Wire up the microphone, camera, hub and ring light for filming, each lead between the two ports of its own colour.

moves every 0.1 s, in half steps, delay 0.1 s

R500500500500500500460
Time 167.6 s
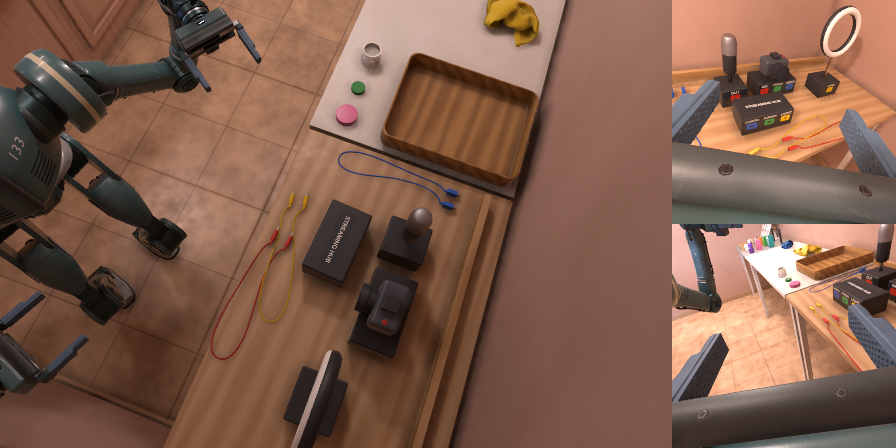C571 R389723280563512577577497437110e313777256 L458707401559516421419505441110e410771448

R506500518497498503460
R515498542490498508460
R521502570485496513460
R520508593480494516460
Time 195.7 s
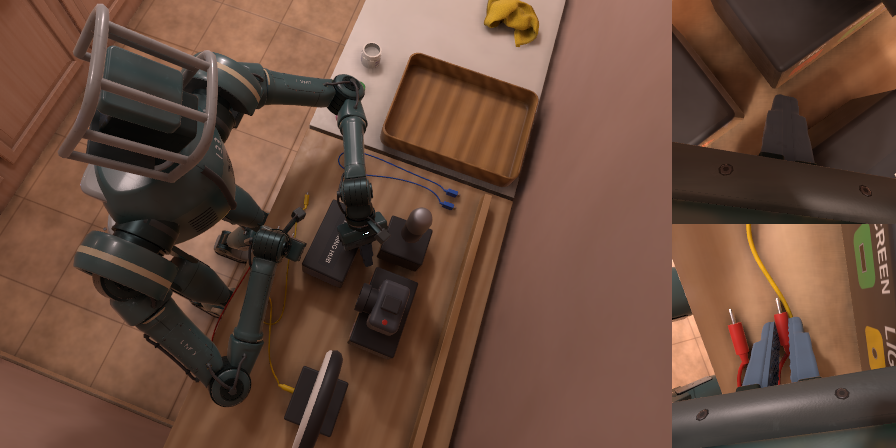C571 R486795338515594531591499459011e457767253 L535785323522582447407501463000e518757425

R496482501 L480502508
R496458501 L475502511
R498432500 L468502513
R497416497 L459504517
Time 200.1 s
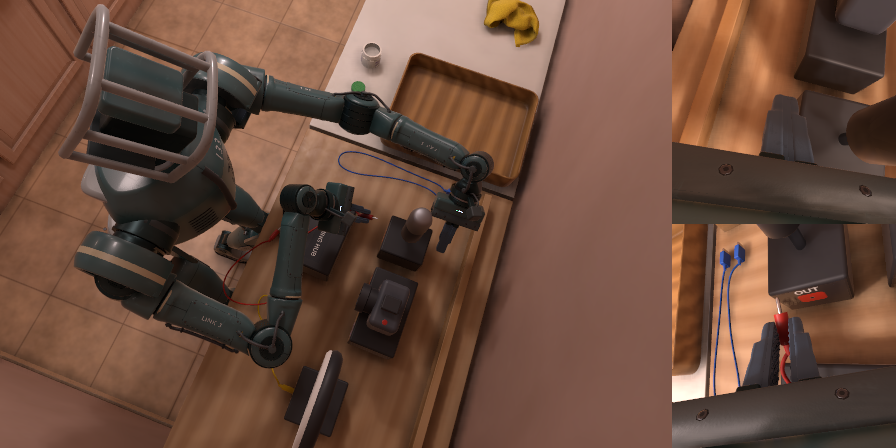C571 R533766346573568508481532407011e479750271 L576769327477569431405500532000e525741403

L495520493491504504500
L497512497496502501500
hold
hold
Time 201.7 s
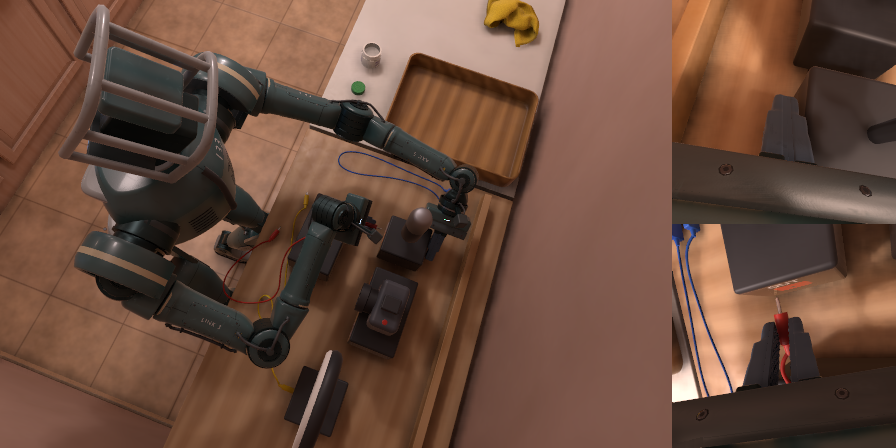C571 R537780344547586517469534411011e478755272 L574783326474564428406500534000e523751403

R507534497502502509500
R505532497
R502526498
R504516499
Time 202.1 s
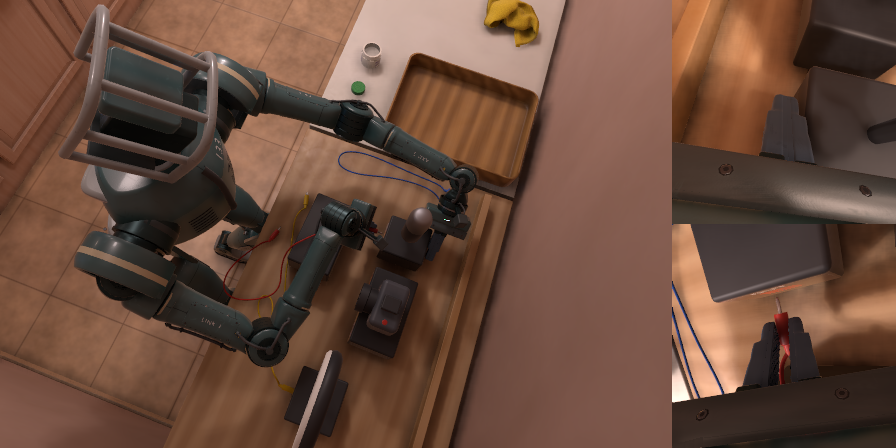C571 R538786344544588518467534412011e477757273 L574783326474564428406500534000e523751403

R507506497
R509500496 L496500501
R511498496
R513500497
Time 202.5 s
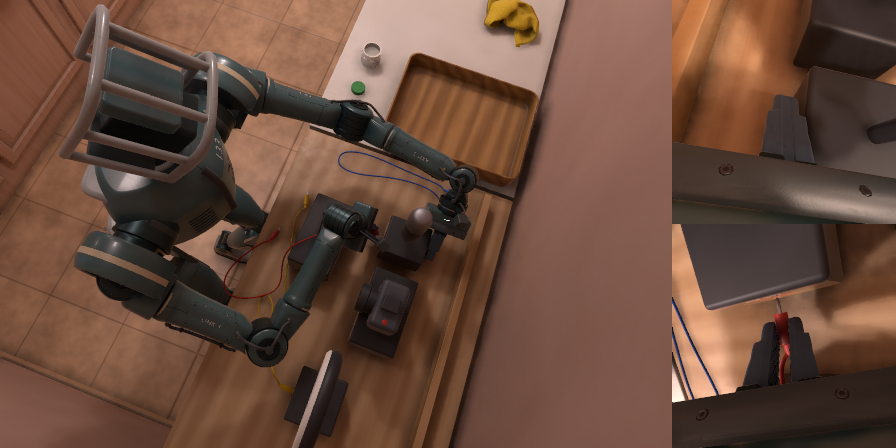C571 R540787343543588518467534412011e477757273 L574783326474564428406500534000e523751403

R518500494500500498500
hold
hold
R513500495
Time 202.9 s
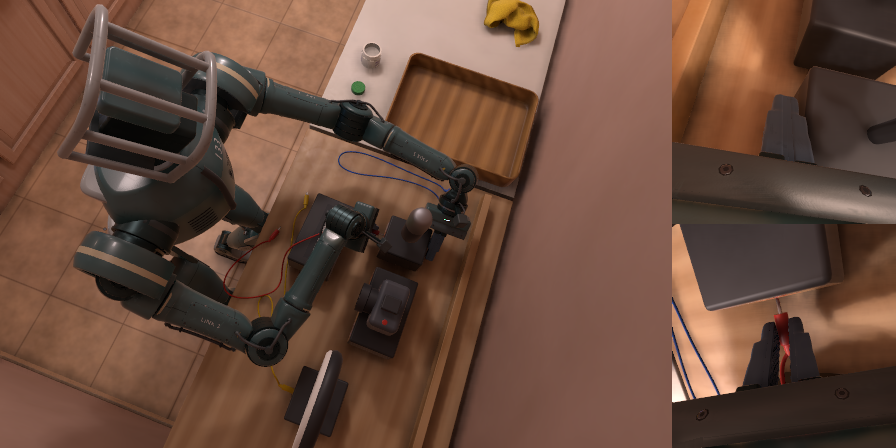C571 R540787344542589519467534412011e477757273 L574783326474564428406500534000e523751403

R509498496
R509496496
R509494496
R509492496
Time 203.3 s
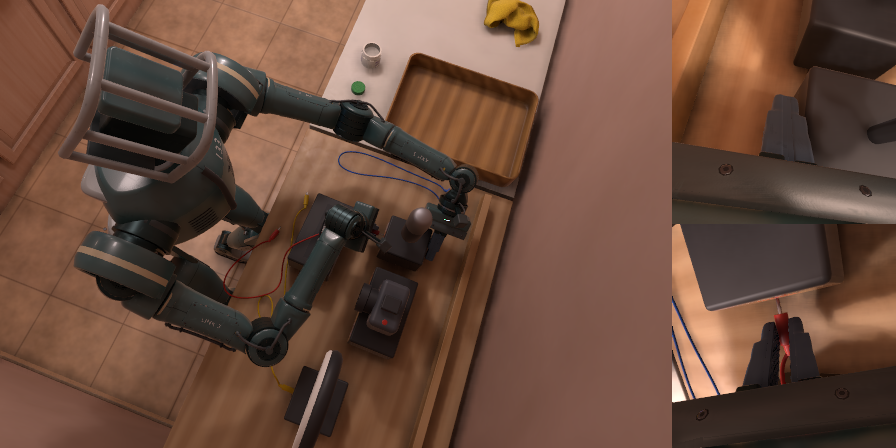C571 R540787344542589519467534412011e477757273 L574783326474564428406500534000e523751403

R509492496
R509496498
R509502498
R509506498
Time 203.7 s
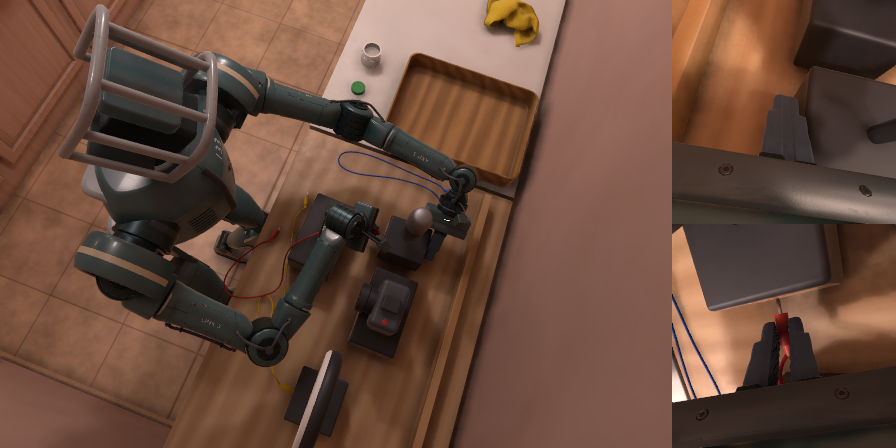C571 R540786343543588518467534412011e477757273 L574783326474564428406500534000e523751403

R509508496
R509508496
R509508496
R507504495
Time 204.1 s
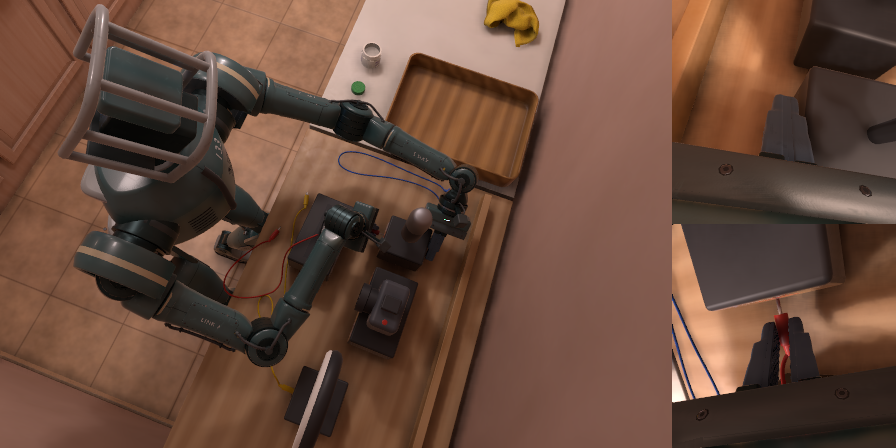C571 R540787344543588519468535412011e476758273 L574783326474564428406500534000e523751403

R510498494
R512496492
R516496491
R518496492
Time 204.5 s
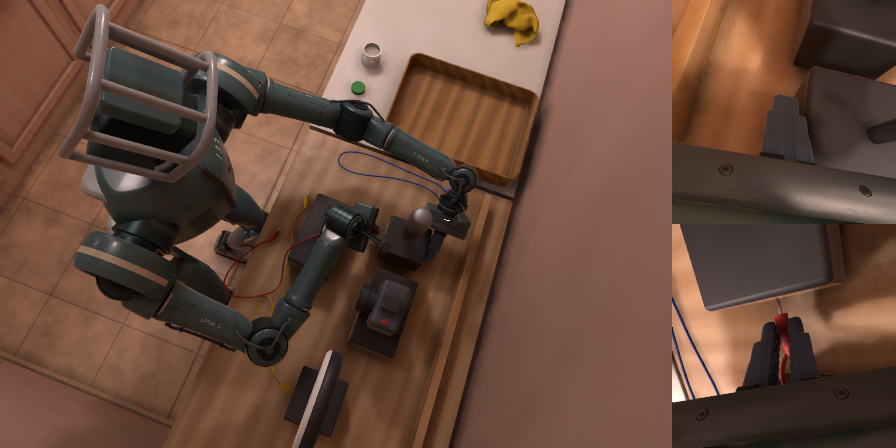C571 R540787344542589519468534412011e477757273 L574783326474564428406500534000e523751403

hold
hold
hold
R512498492
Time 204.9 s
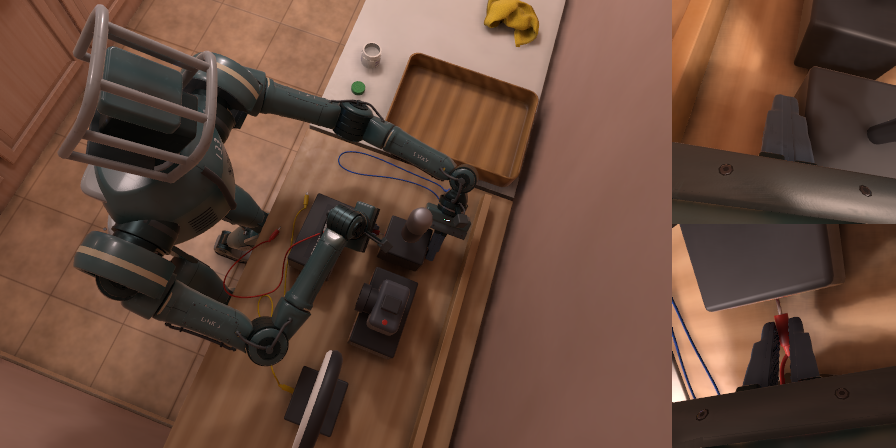C571 R540787344541589519467534412011e477757273 L574783326474564428406500534000e523751403

R510498494
R509496496
R510492500
R512494501
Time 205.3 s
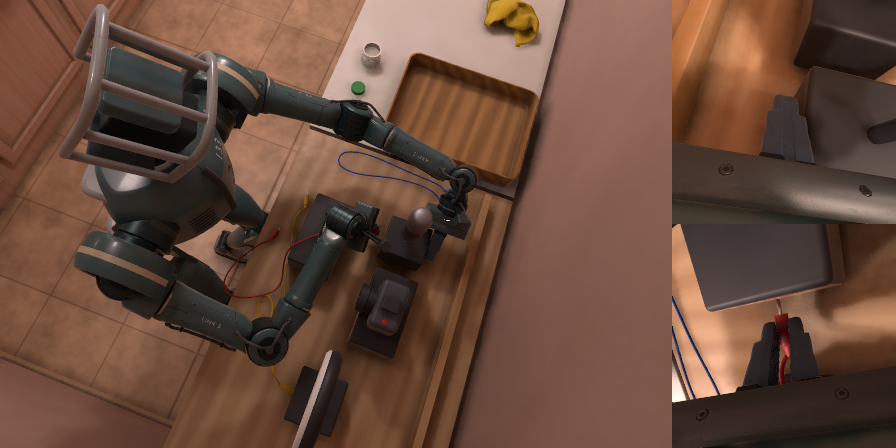C571 R540787344542589518467534412011e477757273 L574783326474564428406500534000e523751403

R510500500
R511504498
R511506498
R509510496
